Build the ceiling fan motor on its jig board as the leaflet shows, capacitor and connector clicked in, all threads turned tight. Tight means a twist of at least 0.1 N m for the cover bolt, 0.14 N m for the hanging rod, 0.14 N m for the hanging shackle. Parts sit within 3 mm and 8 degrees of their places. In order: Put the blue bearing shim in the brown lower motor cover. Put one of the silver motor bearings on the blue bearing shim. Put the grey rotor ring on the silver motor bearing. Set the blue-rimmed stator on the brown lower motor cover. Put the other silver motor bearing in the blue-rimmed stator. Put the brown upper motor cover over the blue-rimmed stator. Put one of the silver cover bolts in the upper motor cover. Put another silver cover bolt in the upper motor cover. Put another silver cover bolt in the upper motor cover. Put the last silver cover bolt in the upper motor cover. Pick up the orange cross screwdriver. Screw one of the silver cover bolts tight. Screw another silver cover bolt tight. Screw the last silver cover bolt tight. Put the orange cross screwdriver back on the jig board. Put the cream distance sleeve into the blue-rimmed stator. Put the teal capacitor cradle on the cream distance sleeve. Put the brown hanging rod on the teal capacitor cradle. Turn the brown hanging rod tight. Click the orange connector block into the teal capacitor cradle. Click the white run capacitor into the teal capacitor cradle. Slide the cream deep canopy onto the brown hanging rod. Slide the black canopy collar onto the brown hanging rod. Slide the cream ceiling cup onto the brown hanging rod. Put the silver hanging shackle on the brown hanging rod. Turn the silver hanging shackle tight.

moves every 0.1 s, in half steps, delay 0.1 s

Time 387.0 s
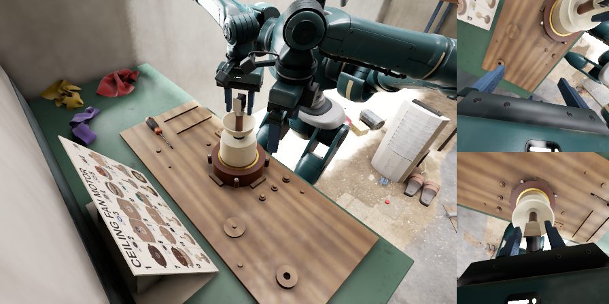C545 R507604393500600500402500518048e476539461 L529588354501600500550499587109e602550345

R500500500498390500500
R500500500498390500500
R500500500500400500500
R500500500500434500500
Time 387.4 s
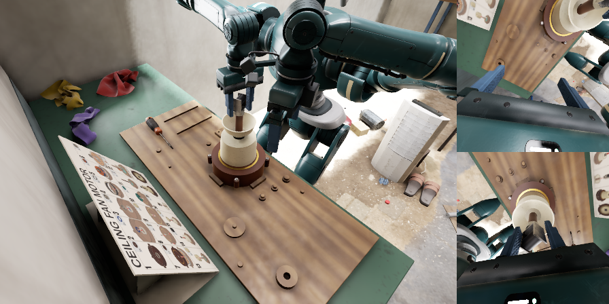C545 R507604393500600499418500443048e471545460 L529588354501600500550499587109e602550345

R500500500500474500500
hold
R500500500500500500481
hold
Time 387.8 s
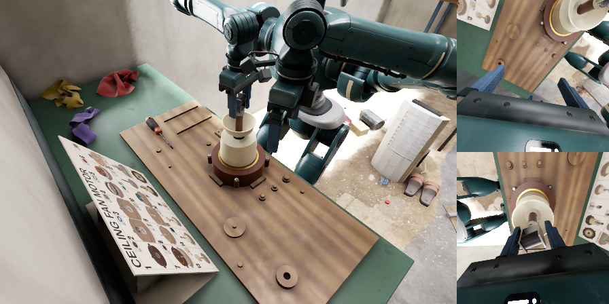C545 R507604393500600500438500422048e470548459 L529588354501600500550499587109e602550345

hold
hold
R500500500500508500500
R498502500500544500500e508482504
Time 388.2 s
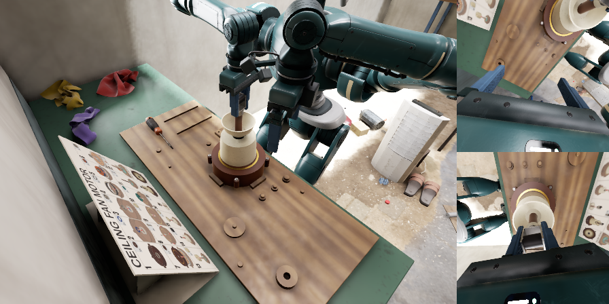C545 R507603393500600500438500422033e470548459 L529588354501600500550499587109e602550345

R500502500502584500500
R500502500502604500495
R500502502502608500500
R500502502500610500500
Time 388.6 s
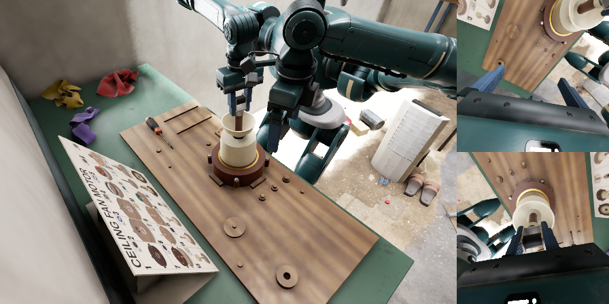C545 R507604393500600500408500461034e472544460 L529588354501600500550499587109e602550345

R500502502502610500500e524468508
R500502500502610500500
R502502500502608500500
R502502500500608498500
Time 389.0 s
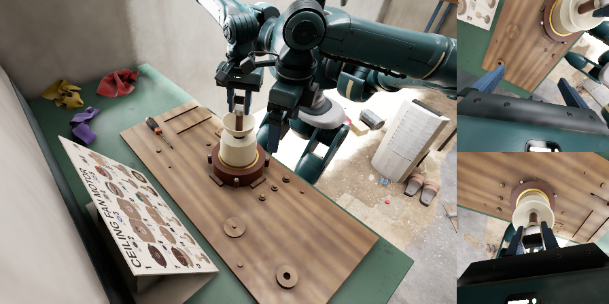C545 R506604393500600500407500538034e477537462 L529588354501600500550499587109e602550345

R502502500500610498500
R502502500500610498500e534470504
R502502500500608498500
R502502500500608498500
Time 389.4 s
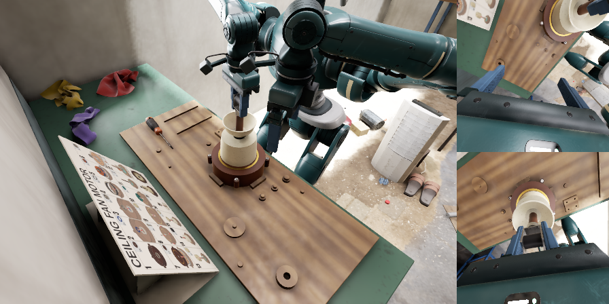C545 R506604393499600500461500592034e483531463 L529588354501600500550499587109e602550345

R502502500500608498500
R502502498500608498500
R502502498500602498500
R502502498500566498500
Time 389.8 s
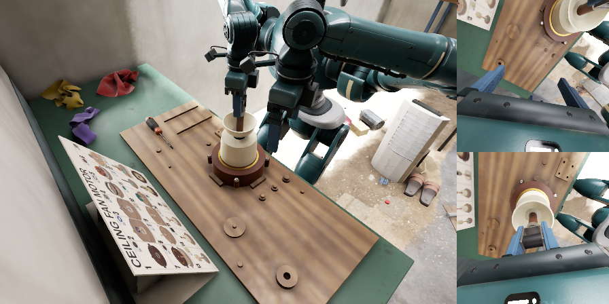C545 R506604394500600500538500593034e491525464 L529588354501600500550499587109e602550345

hold
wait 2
R500500500500500500500
hold
hold
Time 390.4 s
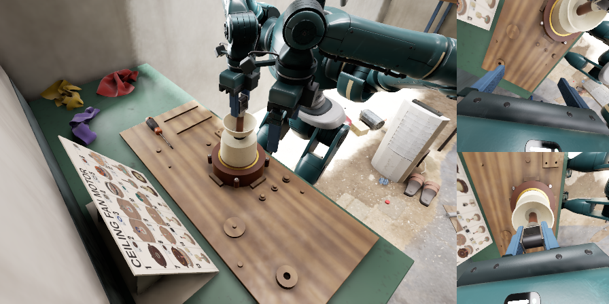C545 R507604393499600500563500577034e495524463 L529588354501600500550499587109e602550345

hold
R500500500500500500514
hold
hold
hold
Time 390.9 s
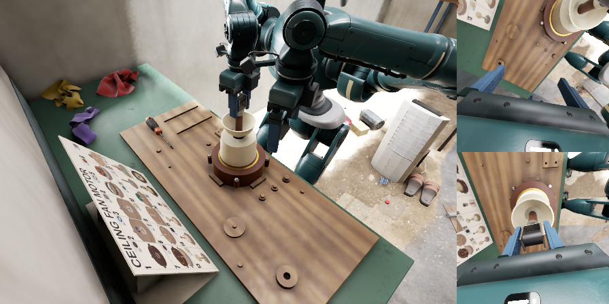C545 R507604393500600500563500577047e495524464 L529588354501600500550499587109e602550345

R500500500500482500500
R500502498500442500500
R500502500500406500500
R500502500500394500500
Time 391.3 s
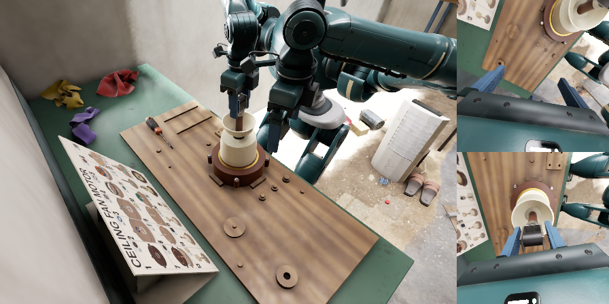C545 R507604393500600500549500587048e492525463 L529588354501600500550499587109e602550345

R500500500500392500500
R500500500500392500500
R500500500500390500500
R500500500500392500500e470526496
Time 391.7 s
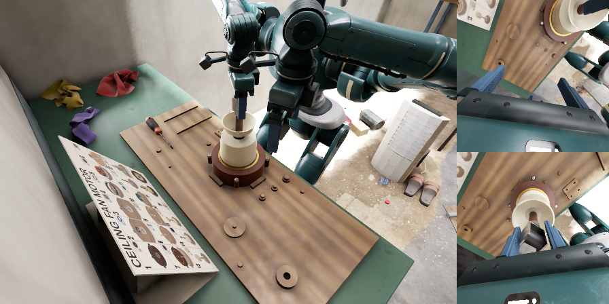C545 R507604393500600500474500596048e483531463 L529588354501600500550499587109e602550345

R500500500500390500500
R500500500498390500500
R498500500498392500500
R498500500500394500500
